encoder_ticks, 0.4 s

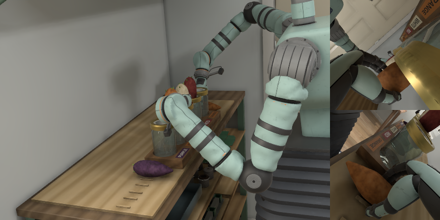R joints 98 76 -123 94 -35 51 67, 450 -297 45, -1 0 -100, 1 100 0, 62, tips 13 1 105, 18 76 105, 3 76 106. L joints 18 10 8 123 117 -100 -98, 432 95 180, 75 -65 -14, 65 76 0, 45, tips 12 -10 105, 18 -68 106, 4 -68 106. Torso joints 258. Base. Camera -17 1247 539, 37 -88 -30, -93 -36 -9
3162,2914,643,3116,1647,2626,2807,62,13,1,105,18,76,105,3,76,106,2251,2165,2140,3443,3383,912,927,45,12,-10,105,18,-68,106,4,-68,106,258,0,0,2048

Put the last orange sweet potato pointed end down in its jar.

3152,2910,646,3114,1651,2618,2803,32,13,11,105,18,66,105,3,67,105,2234,2190,2119,3434,3380,953,888,46,12,-9,105,18,-69,106,4,-69,106,258,0,0,2048
